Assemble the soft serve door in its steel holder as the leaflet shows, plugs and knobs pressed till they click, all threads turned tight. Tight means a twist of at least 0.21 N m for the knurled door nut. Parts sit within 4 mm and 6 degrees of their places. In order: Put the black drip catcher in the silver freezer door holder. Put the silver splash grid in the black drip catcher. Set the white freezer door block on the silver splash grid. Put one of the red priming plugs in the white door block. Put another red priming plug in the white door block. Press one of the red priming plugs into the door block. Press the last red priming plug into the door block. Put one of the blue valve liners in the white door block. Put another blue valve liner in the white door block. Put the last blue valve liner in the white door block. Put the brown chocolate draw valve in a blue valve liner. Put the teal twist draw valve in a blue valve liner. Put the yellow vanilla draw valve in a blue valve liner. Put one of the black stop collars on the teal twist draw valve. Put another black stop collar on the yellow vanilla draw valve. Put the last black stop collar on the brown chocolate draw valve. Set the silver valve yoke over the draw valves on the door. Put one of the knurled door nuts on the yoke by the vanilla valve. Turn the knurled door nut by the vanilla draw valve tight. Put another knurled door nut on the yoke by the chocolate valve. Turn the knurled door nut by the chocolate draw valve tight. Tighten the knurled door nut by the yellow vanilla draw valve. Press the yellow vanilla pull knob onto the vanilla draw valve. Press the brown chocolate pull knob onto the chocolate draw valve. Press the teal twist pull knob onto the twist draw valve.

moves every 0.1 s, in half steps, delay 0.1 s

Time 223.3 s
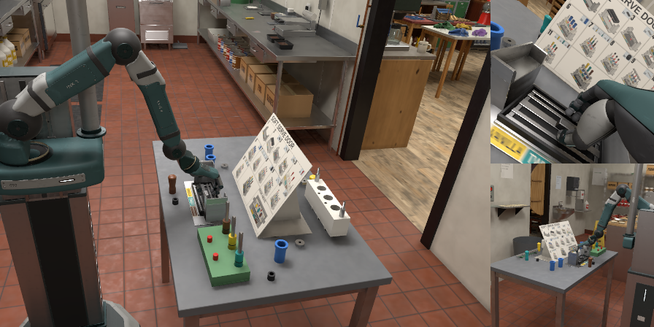C530 R478708566499599512597498523029t515525625i521568626m504568626e419577537

R472416489t500473500i500527500m500525500
R463398486m500522499
R457390485i500512499
R453388486498498502500
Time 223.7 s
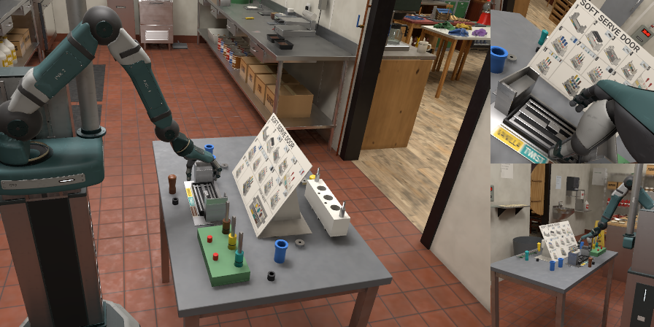C530 R472689564500599511597498524080t515500625i521595626m504594625e408563533

R455390486
R459402487498498502500
R466418490
R479444494
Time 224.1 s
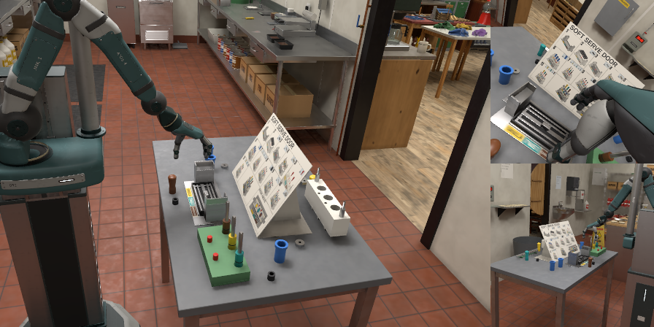C530 R463667561499599510597498525084t515497625i521596625m504597625e388548525

R487468496
R493486497
hold
hold
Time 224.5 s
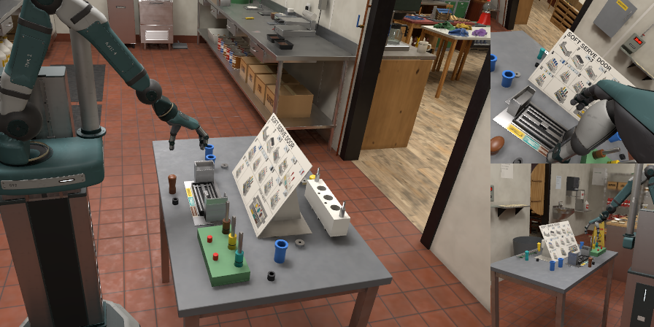C530 R460660560498599510597499525084t515497625i521596625m504597625e379544521

hold
hold
B505500500
B513500500
B522500500
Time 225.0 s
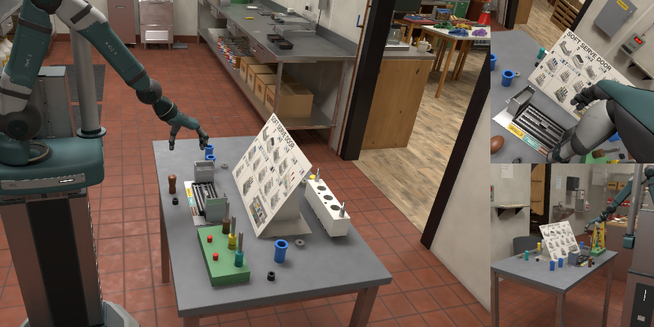C530 R460661559498600510597499525084t515497625i521596625m504597625e379544521

B530500500
B539500500
B547500500
B553500500
